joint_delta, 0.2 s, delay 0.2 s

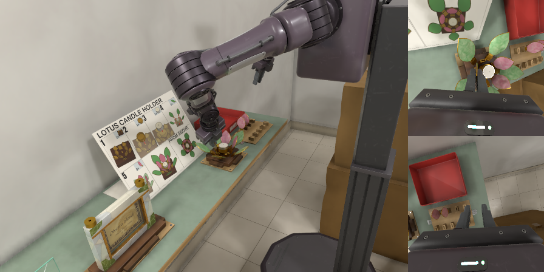R joints 74 78 -94 116 -58 -25 -50, 452 -339 202, 34 -5 -94, -15 -99 -1, 24. L joints 69 52 -110 105 -29 -13 -65, 436 115 103, 22 -42 -88, -30 -89 34, 2. Torso joints 878. Base. Camera -143 982 713, 51 -71 -48, -84 -54 -9

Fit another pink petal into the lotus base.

L494496498495507498496498
